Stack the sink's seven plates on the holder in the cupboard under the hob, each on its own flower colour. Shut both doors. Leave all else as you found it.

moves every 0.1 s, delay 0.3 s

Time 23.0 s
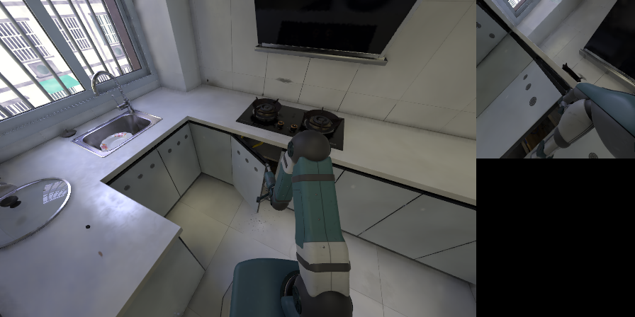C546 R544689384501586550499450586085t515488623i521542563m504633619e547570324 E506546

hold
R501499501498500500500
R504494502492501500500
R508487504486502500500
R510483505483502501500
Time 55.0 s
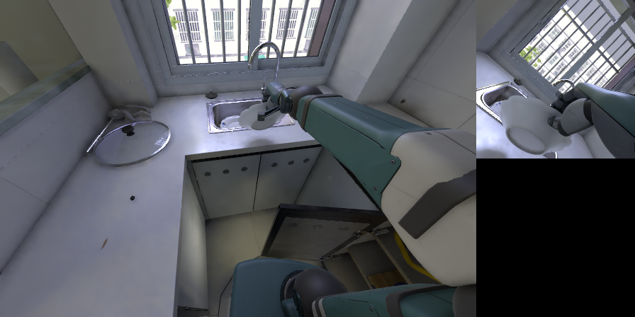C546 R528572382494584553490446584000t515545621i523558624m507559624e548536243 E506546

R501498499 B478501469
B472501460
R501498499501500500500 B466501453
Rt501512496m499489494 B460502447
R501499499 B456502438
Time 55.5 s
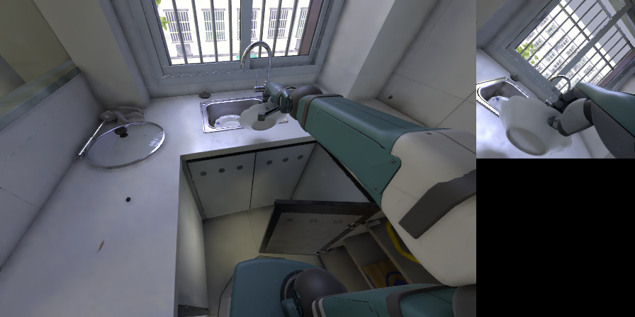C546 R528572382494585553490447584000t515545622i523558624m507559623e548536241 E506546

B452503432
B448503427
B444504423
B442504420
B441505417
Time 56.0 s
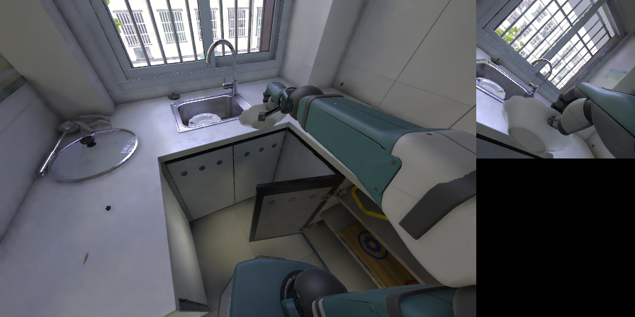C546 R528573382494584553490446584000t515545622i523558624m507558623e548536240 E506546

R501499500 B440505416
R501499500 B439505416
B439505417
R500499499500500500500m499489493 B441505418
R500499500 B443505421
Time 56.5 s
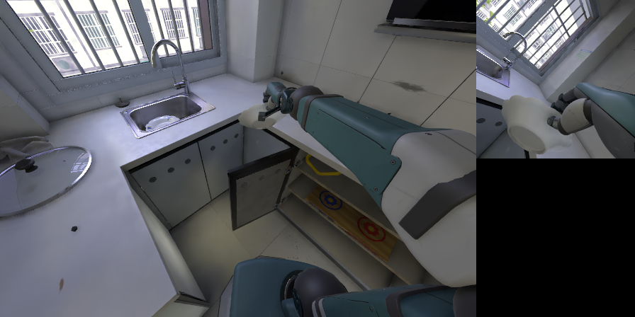C546 R528573382494584553490446584000t515545622i523558624m507558623e548536239 E506546

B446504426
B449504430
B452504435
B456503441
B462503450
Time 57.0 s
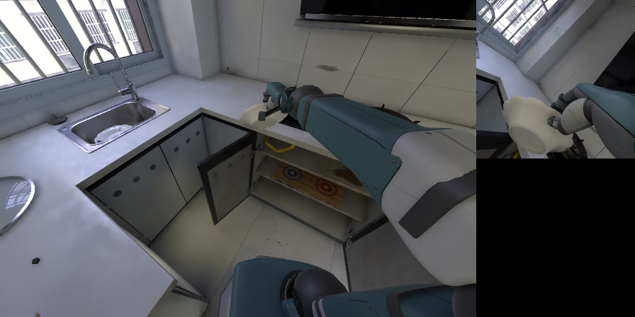C546 R528572382494584553490447584000t516545622i523558624m507558623e548536240 E506546

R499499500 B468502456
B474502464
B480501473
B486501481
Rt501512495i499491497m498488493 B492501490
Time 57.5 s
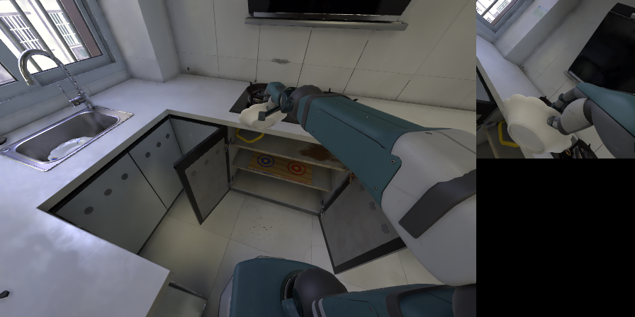C546 R528572382494585553490447584000t516545622i523558624m507558623e548536242 E506546

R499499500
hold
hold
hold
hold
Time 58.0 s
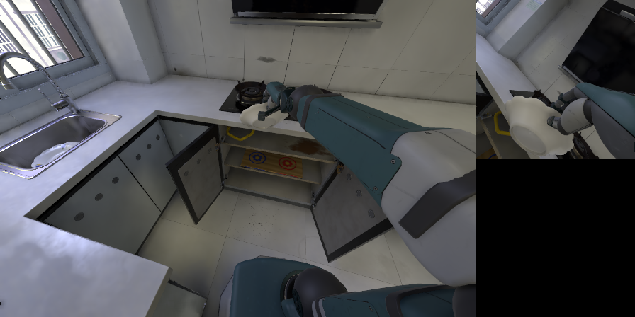C546 R528572382494584553490447584000t516545622i524558625m504557623e548536243 E506546

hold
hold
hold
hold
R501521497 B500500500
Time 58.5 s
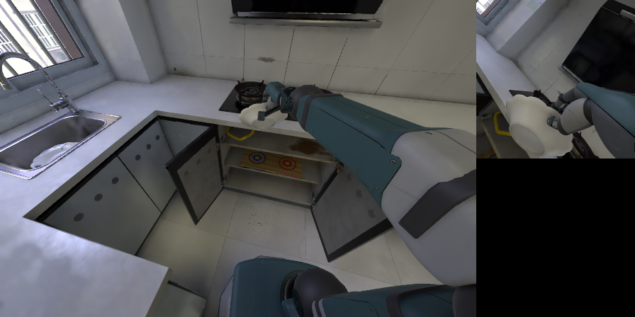C546 R528572382494585553490447584000t516544623i524558625m504557623e548536243 E506546

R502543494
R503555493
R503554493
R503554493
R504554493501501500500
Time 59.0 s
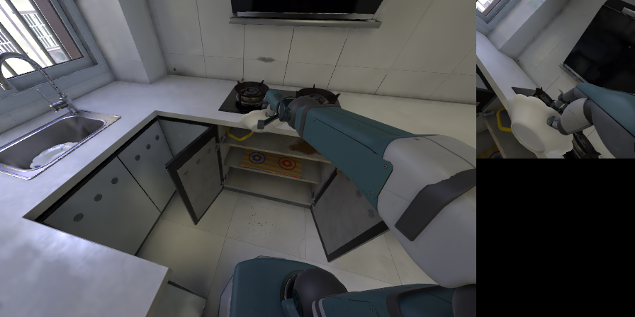C546 R528584381494584553490446584000t516544623i524558625m504557622e548536244 E506546

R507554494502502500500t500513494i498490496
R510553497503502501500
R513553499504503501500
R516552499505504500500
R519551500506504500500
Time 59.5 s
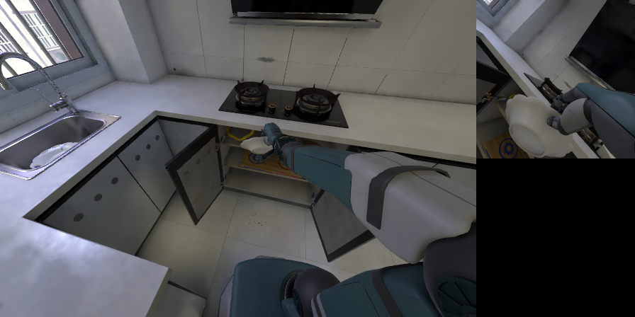C546 R531613378495583555492445583000t516544622i524558625m504557622e547535255 E506546

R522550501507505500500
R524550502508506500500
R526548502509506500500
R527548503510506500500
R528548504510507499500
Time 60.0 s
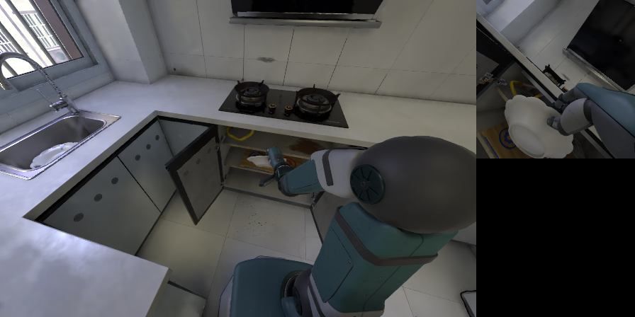C546 R540640378498578563498437578000t516544622i524558625m504557622e546541285 E506546

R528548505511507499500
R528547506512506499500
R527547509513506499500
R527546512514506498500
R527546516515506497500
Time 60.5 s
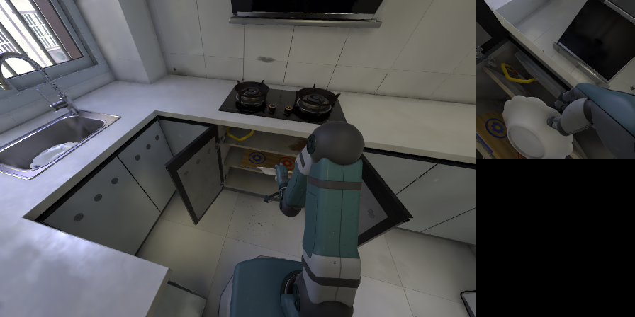C546 R554665380507566575506425566000t516544622i524558625m504557622e553567321 E506546

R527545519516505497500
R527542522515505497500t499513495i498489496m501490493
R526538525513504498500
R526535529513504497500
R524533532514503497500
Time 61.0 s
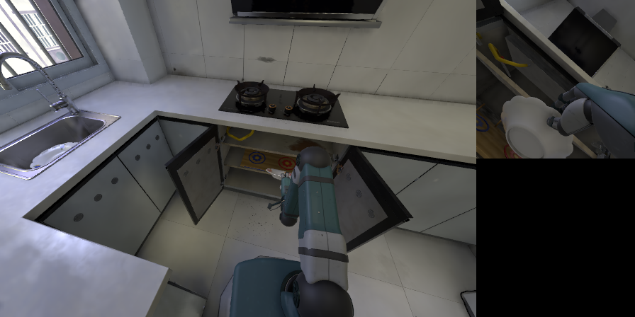C546 R568689389517544588508410544000t516544622i524558625m504557622e563606337 E506546

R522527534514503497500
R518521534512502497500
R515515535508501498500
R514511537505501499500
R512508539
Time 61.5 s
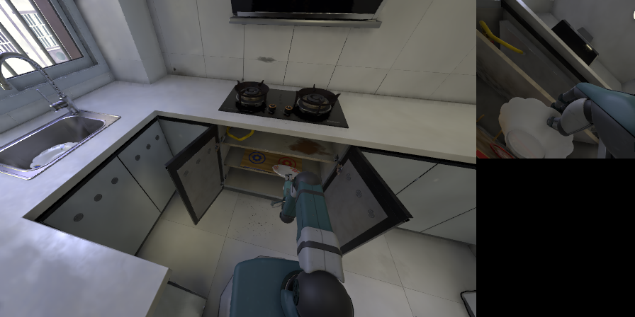C546 R581705405524522595505402521000t515544623i524558625m506557622e568636336 E506546

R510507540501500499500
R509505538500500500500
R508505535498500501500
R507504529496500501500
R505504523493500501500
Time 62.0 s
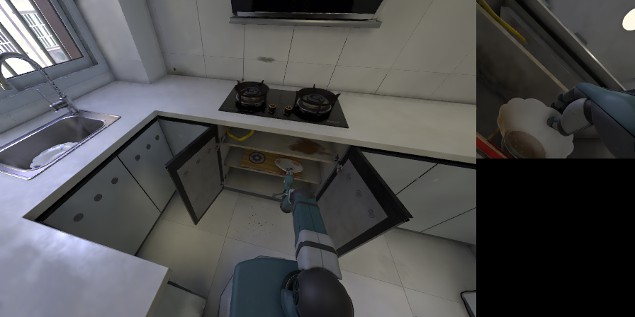C546 R588712424525515596504401514000t515544623i524558625m506557622e567654330 E506546

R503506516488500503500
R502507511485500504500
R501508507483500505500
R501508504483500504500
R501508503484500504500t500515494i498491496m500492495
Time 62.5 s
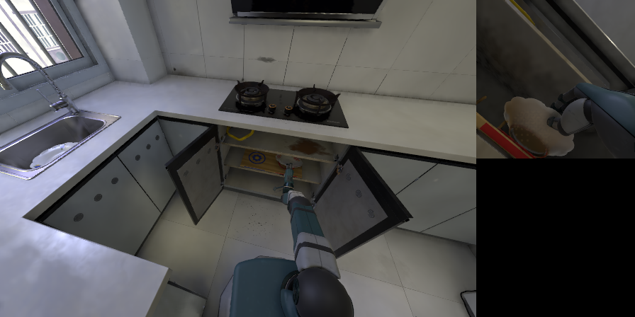C546 R591716436524528593507404527000t515543623i524557625m506557622e567654330 E506546

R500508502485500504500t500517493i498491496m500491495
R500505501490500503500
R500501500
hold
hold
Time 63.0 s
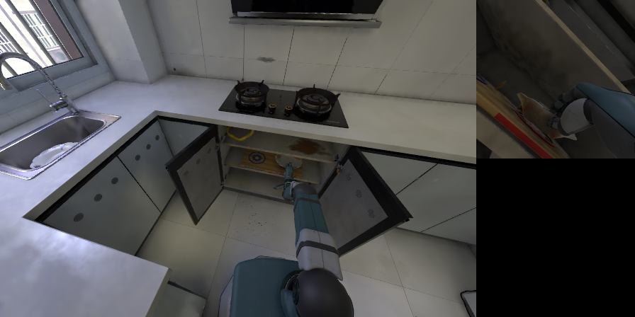C546 R591721438521554581514416553000t515542623i523555624m506555620e568640335 E506546

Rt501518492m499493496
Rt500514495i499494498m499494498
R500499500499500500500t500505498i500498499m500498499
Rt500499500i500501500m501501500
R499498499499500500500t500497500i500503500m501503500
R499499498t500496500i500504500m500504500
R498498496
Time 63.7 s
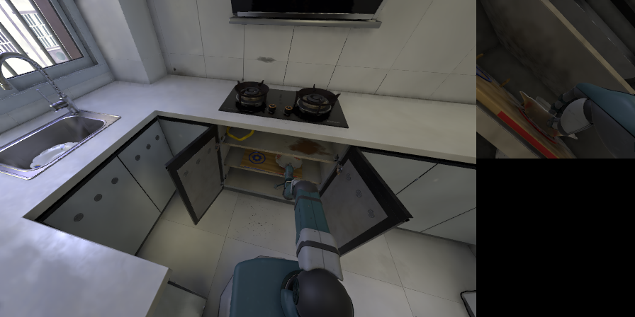C546 R591721437521556580514417554000t515541624i523556624m506555621e568639335 E506546

R498499492i500501500m500499500
R497498488t500501499i500499500m500497500
R497498486
R496497485t500502499
R496496485t500496500i500501500m500502501
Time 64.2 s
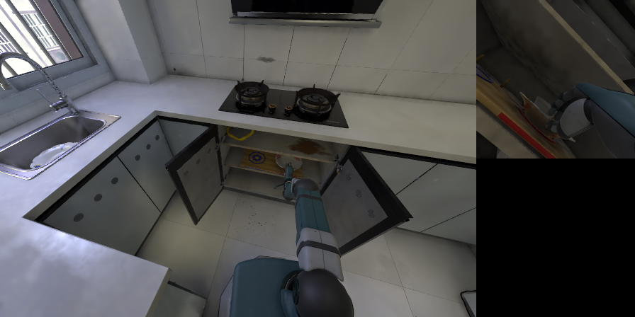C546 R590721435521557580514418555008t515535624i523559624m506558621e568636336 E506546

R495494482499500500500t500494501i500503501m500504503
R494492478i500504501m500506503
R492487470m500505503
R490483465499500500500
R490477464t501499500m500502501
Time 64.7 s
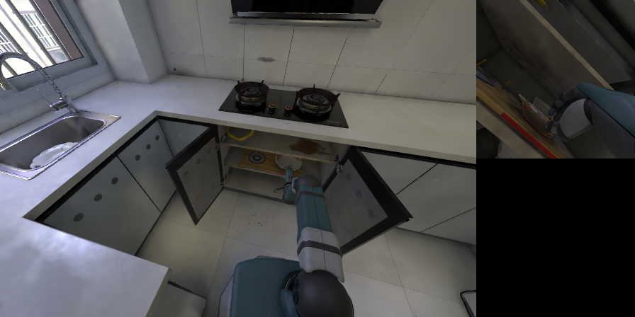C546 R588718426521557579514418556012t515533624i523560624m506559623e568628337 E506546

R490473465498500501500
R490468467497500501500
R490463469497500501500
R490458471497499501500
R490455472496499501500
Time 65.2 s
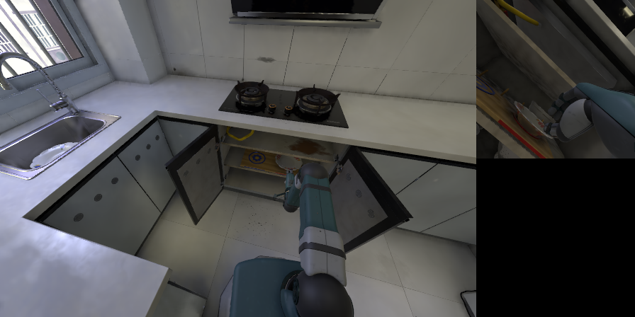C546 R583707408520559578515420558017t515531624i523562625m506563625e568609336 E506546

R490453474495499501500
R490453475495499501500
R490452476496499501500
R491451478496499501500
R492450481496499501500
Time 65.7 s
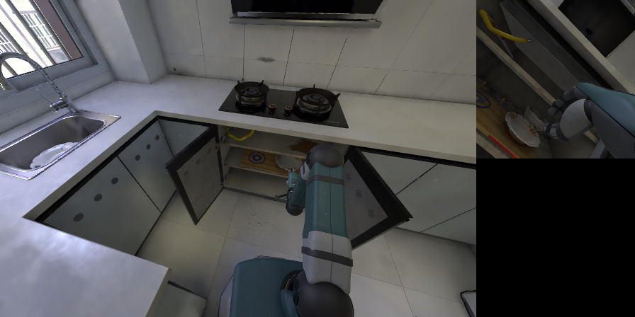C546 R577685393519565573515424563017t515531624i523562625m506563625e565581328 E506546

R492448483496499501500
R492448485496499501500
R492447488496499501500
R492446491496499501500
R493446494496499501500
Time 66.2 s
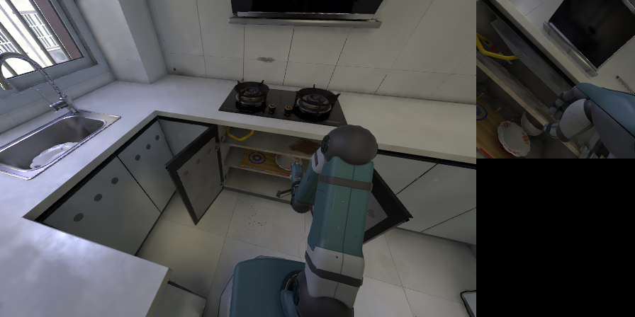C546 R573659382516571569516429569017t515531624i523562625m506563625e559553305 E506546

R493446497496499501500
R494445499496499501500
R494445499496499501500
R493445499496499501500
R493446499496498501500
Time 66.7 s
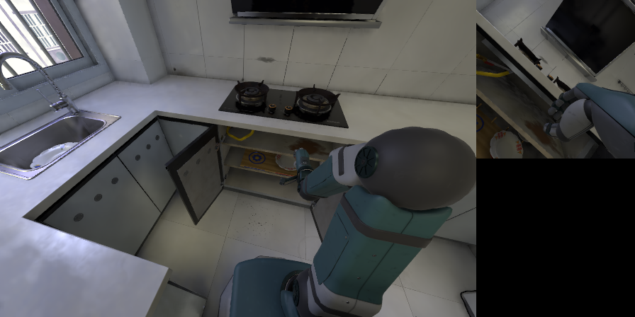C546 R569631379514576564515435574017t515531624i523562625m506563625e550536271 E506546

R494449499
R496468499498499500500
R499488500
R500499501
hold
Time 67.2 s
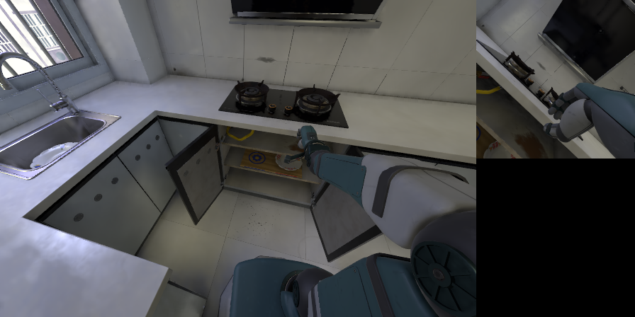C546 R566604378511579560514439578017t515531624i523562625m506563625e546535248 E506546

hold
B503500505
B509500512
B516500522
B522501531
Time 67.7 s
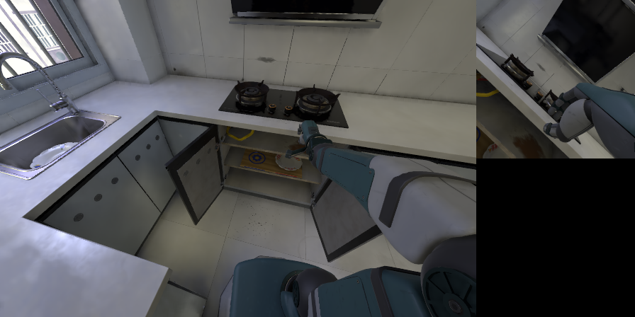C546 R566603378511580559514440579017t515531624i523562625m506563625e545535248 E506546

B528501540
R499500500 B534501546
B539502553
B544502562
R499500501 B548503568
